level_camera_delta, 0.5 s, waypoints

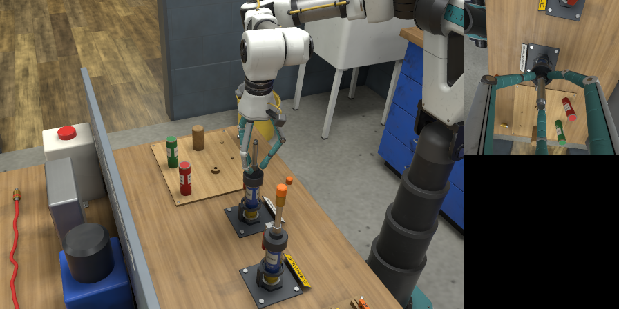R 67 631 808, 1 100 0, -100 1 -4, 26, tips 0 -19 199, 17 9 199, -17 10 200. Base. Camera 804, 1 60 80, 100 -2 0

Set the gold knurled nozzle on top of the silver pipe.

R500460500500500500501t500500500i500501500m500500500
